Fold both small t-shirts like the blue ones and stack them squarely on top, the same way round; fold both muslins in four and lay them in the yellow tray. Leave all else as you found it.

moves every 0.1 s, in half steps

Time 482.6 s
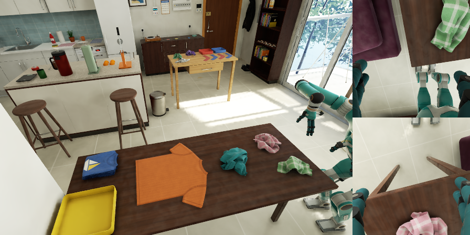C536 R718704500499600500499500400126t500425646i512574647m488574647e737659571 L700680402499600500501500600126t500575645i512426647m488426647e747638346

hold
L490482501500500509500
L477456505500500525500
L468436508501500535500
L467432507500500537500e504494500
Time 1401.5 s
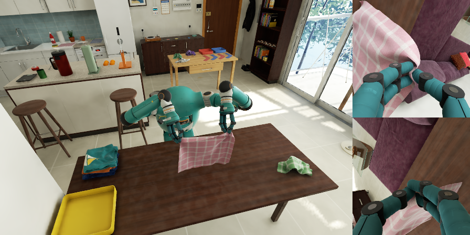C536 R497651420529576441437561548000t500497644i512502646m488507646e421651469 L561651433498576435551444434000t500508645i512495647m488495646e607655506

hold
hold
hold
hold
hold
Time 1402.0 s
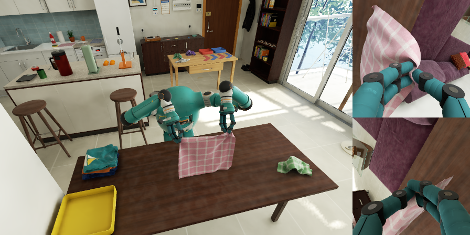C536 R497651420529576441437561548000t500497644i512502646m488507646e421651469 L561651433498576435551444434000t500508645i512495647m488495646e607655506

R500500500
hold
L500500500
hold
hold
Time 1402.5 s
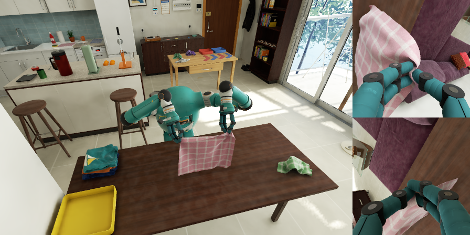C536 R497651420529576441437561548000t500497644i512502646m488507646e421651469 L561651433498576435551444434000t500508645i512495647m488495646e607655506

hold
hold
hold
hold
hold
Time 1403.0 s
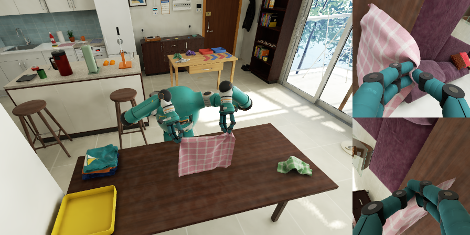C536 R497651420529576441437561548000t500497644i512502646m488507646e421651469 L561651433498576435551444434000t500508645i512495647m488495646e607655506

hold
hold
hold
hold
hold
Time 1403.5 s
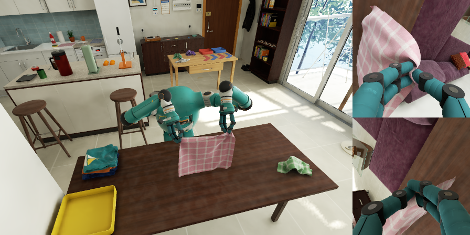C536 R497651420529576441437561548000t500497644i512502646m488507646e421651469 L561651433498576435551444434000t500508645i512495647m488495646e607655506

hold
hold
R498516512504500502500 L498516512504500500500e510498510
R496532523506498501500 L497532526508498502500e518498517
R494538527509498500500 L496538532508498502500e520500518
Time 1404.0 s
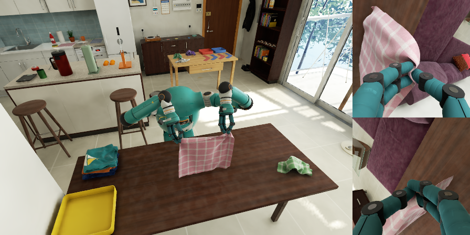C536 R496655423529577443437560549000t500497644i512502646m488507646e419652469 L560654436498578437551447433000t500508645i512495647m488495646e609655508

R494536528509498500500 L494538531509498500500
R493534533510500503500 L495534534511500501500e516500516
R493530537510500503500 L493530537510500503500e520494522
R493528542508500502500 L493528542508500502500
R491528541509500500500 L491530541509500500500
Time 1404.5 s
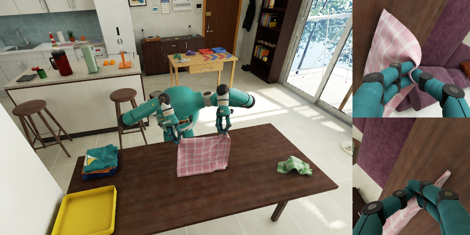C536 R495663432528582449435555553000t500497644i512502646m488507646e415655469 L558663446497582443553452430000t500508645i512495647m488495646e614655513

R490528538509500500500 L492528539511500501500
R492528539510500503500 L492528539510500503500
R491528541510500503500 L491528541508500502500
R491528541508500502500 L493528542508500502500
R492528539509500500500 L492528539509500500500
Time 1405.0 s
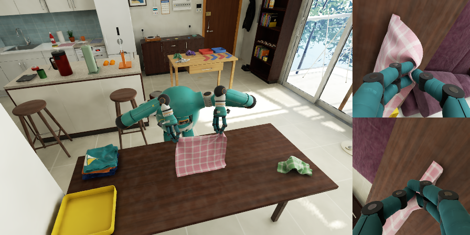C536 R492671443527586456435550557000t500497644i512502646m488507646e411658470 L556671457496586449553459426000t500508645i512495647m488495646e617658515

R492528539511500501500 L492530539511500501500
R491528541510500503500 L491530541511500501500
R492530544511500504500 L493530542512500502500
R492532544512500502500 L493530542512500502500
R491532541512500502500 L491532541512500502500
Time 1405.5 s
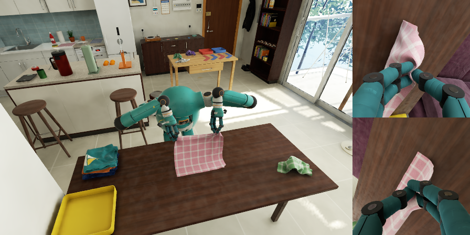C536 R490680455525590464434543562000t500497644i512502646m488507646e409660470 L554680468495591458554467423000t500508645i512495647m488495646e620660518

R491530541512500502500e484506505 L490530543512500502500
R492530544512498502500e488504505 L492530544512500502500
R492530544512498502500e489508503 L493532542512500502500
R491532541512500502500e491506504 L491532541512500502500
R491530541512500502500e489508503 L490530543511500504500
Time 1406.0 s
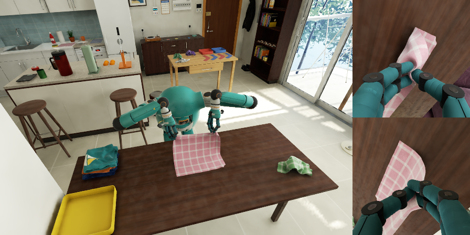C536 R487688466523594474433535566000t500497644i512502646m488507646e406662472 L551688480493594468555477420000t500508645i512495647m488495646e622662520

R492532544512500502500 L490532543512500502500
R493530542512500502500 L493530542512500502500
R492528539511500501500 L492528539511500501500
R494518524506500501500 L495518525506500501500
hold
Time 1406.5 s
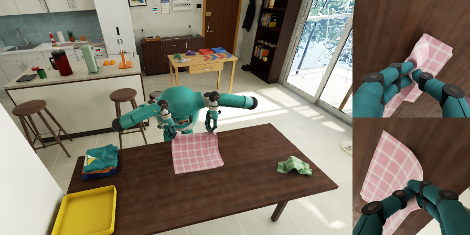C536 R485696476521596483432527568000t500497644i512502646m488507646e404664472 L549696490491597476555485418000t500508645i512495647m488495646e623664521

R500500500502500501500
hold
hold
hold
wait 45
R499508502 L499508493
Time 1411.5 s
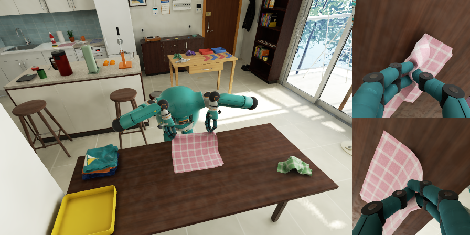C536 R485696476521596483432527569000t500497644i512502646m488507646e404664472 L549696490491597477555485418000t500508645i512495647m488495646e623664521

R497516501 L500516484e501506498
R496520500 L501520482e499508497
R496520500 L501518482e499506497
R497520494 L501520482e499508497
R499520486 L503522481e499512497
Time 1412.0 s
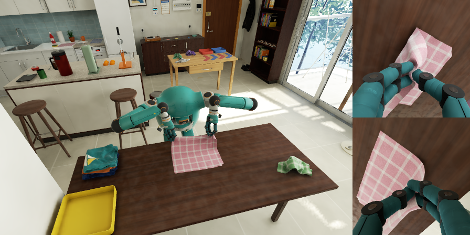C536 R484701476521596483432527569000t500497644i512502646m488507646e402666472 L549701485491597477555486418000t500508645i512495647m488495646e623666520

R501522482 L503522481
R502520480 L502520480
R501524478 L502524476
R502528471 L504526472502500501500
R503530470 L505528471
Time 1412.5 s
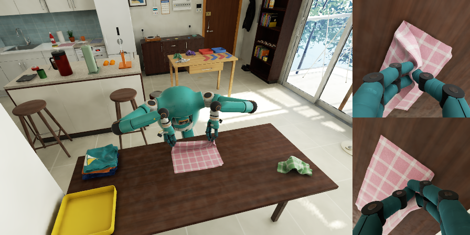C536 R485708469521596484432526569000t500497644i512502646m488507646e401671472 L550707478490597478555487418000t500508645i512495647m488495646e623670519

R503530470502500501500 L505528471
R503530470 L505530471
R503528470 L505530471500500500500
R503528470 L504528472
R503528470500500500500 L504528472500500500500
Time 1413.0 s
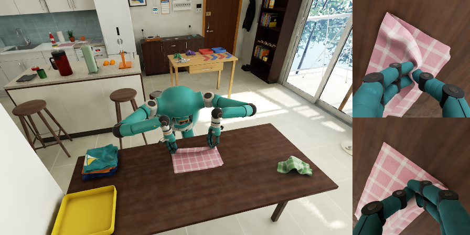C536 R486715461521597485432525569000t500497644i512502646m488507646e402676472 L551715471490597478555487418000t500508645i512495647m488495646e622675517

R502528471 L504526472502500501500
R504524472 L504524472
R503524474502500501500 L505522475
R503524474 L505522475501500498500
R503522474 L505524475
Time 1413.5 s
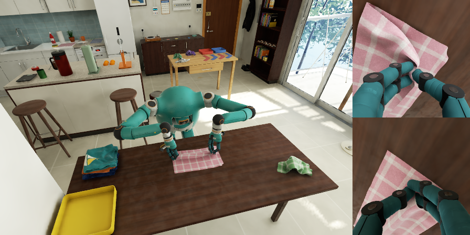C536 R487722454520597486432524569000t500497644i512502646m488507646e403680471 L552722463490597480555488417000t500508645i512495647m488495646e620679515

R503522474 L505524475
R503524474501500498500 L504522477500500500500
R503524474 L505520475
R502518476500500500500 L504518477
R503512479 L502514480
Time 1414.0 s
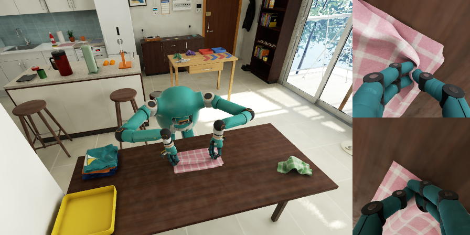C536 R488727447521597487432524569000t500497644i512502646m488507646e404684470 L553727457490598480555489417000t500508645i512495647m488495646e619683513

R502510480 L503510481500500500500
R502510483 L503508481
R501506489 L502506488
hold
hold
hold
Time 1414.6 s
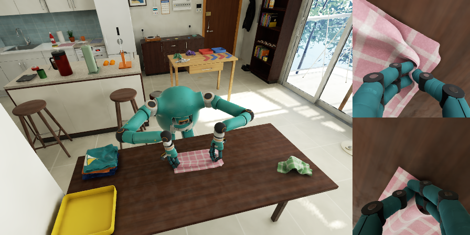C536 R489729444521597487432524569000t500497644i512502646m488507646e405685470 L553729454490598480555489417000t500508645i512495647m488495646e617684511

hold
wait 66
R499502497 L502504496
R499506493 L502506492
R501508489 L503508490
R501508489 L503506490
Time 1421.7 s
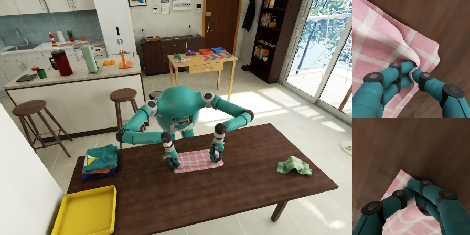C536 R489730442521597487432524569000t500497644i512502646m488507646e406685470 L554730452490598480555489417000t500508645i512495647m488495646e617684511

hold
L501502498
hold
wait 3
R500498496i500494497 L502498496t500489495i500508496
R499496493t500501498i500501499m500499499 L503496495t500496497i500502497m500501498
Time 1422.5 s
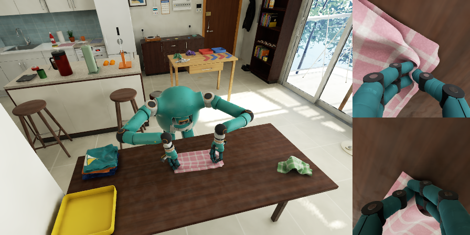C536 R489730441521597487432524569000t500497644i512502646m488507646e406686470 L554730451490598480555489417000t500508645i512495647m488495646e617685511

R499496493t500489500i500512500m500509500 L502496492t500507499i500490499m500490500
R501498494t500484501i500513500m500515501 L502498492t500514500i500484499m500484500
R501498494t500481501i500515501m500515501 L503498495t500516501i500483500m500483501
R501496494t500488501i500512501m500509501 L501496494t500510501i500489501m500489501
R500486491 L502486492
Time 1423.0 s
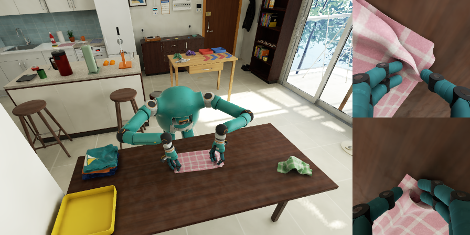C536 R489729440521597487432524569026t500478645i512519646m488521647e407685469 L555729450490598480555489417028t500523646i512478647m488478646e616684510

R500478491e504482497 L502478492i500499500m500499500
R500474491 L504474493
R500468491 L504468493
R499450497 L505450498
R500430504 L506430506
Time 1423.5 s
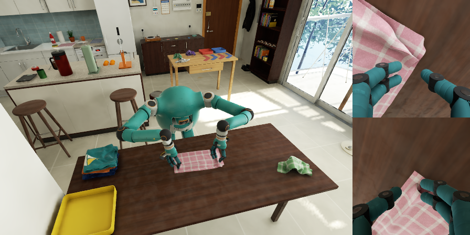C536 R489719438521597487432524569028t500477645i512522647m488522647e408680468 L556719448490597480555489417028t500523646i512478646m488478646e616680509

R500420509 L508420511
R498422508 L508424511
R497452505 L503452506
R499484502
hold
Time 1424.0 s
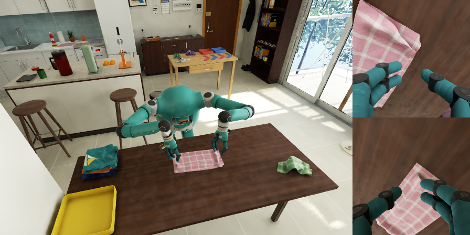C536 R489706440521597486432524569028t500477645i512522647m488522647e409674468 L557706450490598480555489417028t500523646i512478646m488478646e616673510

hold
R518504510503516499500t500496500i500504500m500504500 L501504498501514498500t500504500i500496500m500495500e500494500
R535506519504532500500t500493500i500507500m500507500e530498487 L501506498501528498500t500507500i500493500m500493500
R542508523504536500500e537490486 L503506499502532496500
R540506522504536500500e536492488 L503506499500534496500
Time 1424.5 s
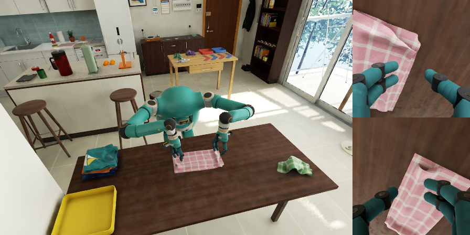C536 R496707443518597485448522583040t500471646i512528647m488528647e414673466 L557707450489598483538488408040t500529646i512472646m488472646e616673510

R539508524505536498500m500502500 L501508498500534496500
R539508524505536498500 L501508498500534496500
R540508522504536500500 L503508499500532496500
R540506522504538500500 L503508499500532496500
R540506522505538498500 L501508498502534496500
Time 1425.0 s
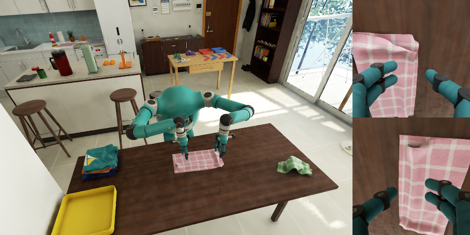C536 R506709450513598485480517596042t500470646i512529647m488529647e426673463 L558709450488598487507487401042t500530646i512471646m488471646e615674509

R540506522505536498500 L501506498502534496500
R538508523505536498500 L500506500500532496500
R538508523504536500500 L502506501500532496500
R540506522504536500500 L501508498500534496500
R540506522505536498500 L501508498500534496500
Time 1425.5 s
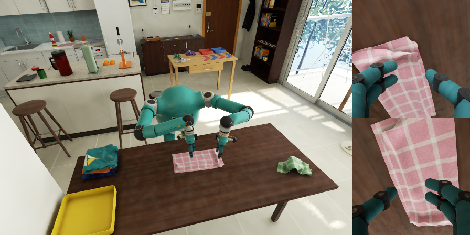C536 R517711456509599486513513598042t500470646i512529647m488529647e438673461 L558711449489599491476488404042t500530646i512471646m488471646e614675508

R539508521505536498500 L501508498500532496500
R540508522505538498500e543490501 L501506498502532496500
R540506522504538500500e542480503 L503506499502534496500
R539506524503536499500e541476504 L503506499500534496500
R538506523504536497500e538484505 L500506500500532496500
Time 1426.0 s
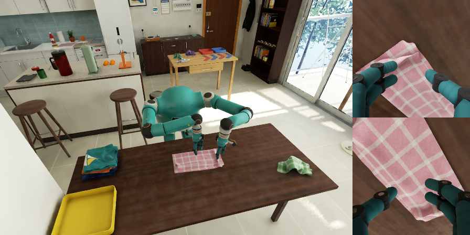C536 R527713462505599488546508588042t500470646i512529647m488529647e450670462 L559713449491599495447491416042t500530646i512471646m488471646e612676506

R539506521505536498500e540492506 L500506500500532496500
R539508521505536498500 L501508498500534496500
R540508522505536498500 L501508498500534496500
R540508522505536498500 L501508498500532496500
R538506523505536498500 L501506498500532496500
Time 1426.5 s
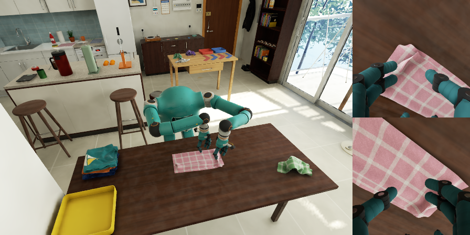C536 R538715468503600493573503568042t500470646i512529647m488529647e462670464 L559715449494600498423494436042t500530646i512471646m488471646e611676505

R538506523504536500500 L501506498501532494500
R540508522503536499500 L500508500501534494500e496490498
R540508522504536497500 L500508500502534496500e496480498
R539506521505536498500 L503506499502532496500
R539508521505536498500 L501506498500532496500
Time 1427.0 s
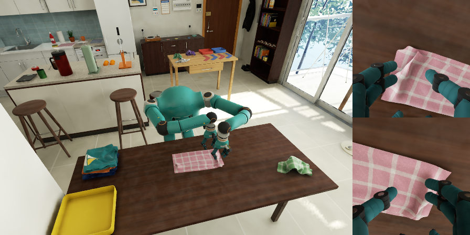C536 R548717474501600497592500539042t500470646i512529647m488529647e473671467 L559717449498600500407499463042t500530646i512471646m488471646e610674504

R539508521505536498500 L500508500500534496500
R538506523504536497500 L500508500500534496500
R536506522504534497500 L501506498500530496500
R523504513503522499500 L501504498501518498500
hold
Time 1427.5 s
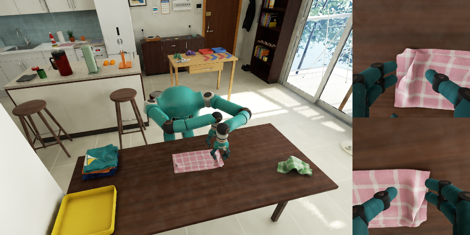C536 R556718479501600500599499513042t500470646i512529647m488529647e482672471 L559719449502600500401502486042t500530646i512471646m488471646e608675503

R500500500
hold
R500504500 L501502503
R501518498 L501518503
R501534498 L500536504
